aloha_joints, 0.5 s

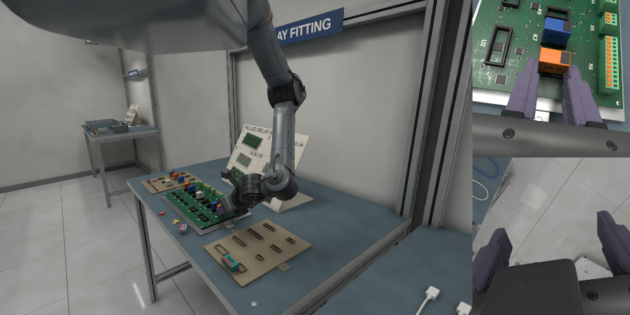R joints -9 131 7 137 -56 24 150, 330 -360 462, 0 0 -100, 0 -100 0, 94. L joints 29 44 -114 93 -81 -36 118, -43 415 40, -55 54 -63, 70 71 0, 28. Torso joints 620. Base. Camera 146 -326 443, -18 94 -28, 98 18 -4
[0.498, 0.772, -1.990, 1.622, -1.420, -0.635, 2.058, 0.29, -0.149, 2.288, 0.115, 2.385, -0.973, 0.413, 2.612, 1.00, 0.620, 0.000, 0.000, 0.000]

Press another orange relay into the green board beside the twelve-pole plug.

[0.520, 0.755, -2.031, 1.610, -1.394, -0.614, 2.058, 0.00, -0.146, 2.289, 0.115, 2.385, -0.975, 0.416, 2.611, 1.00, 0.620, 0.000, 0.000, 0.000]
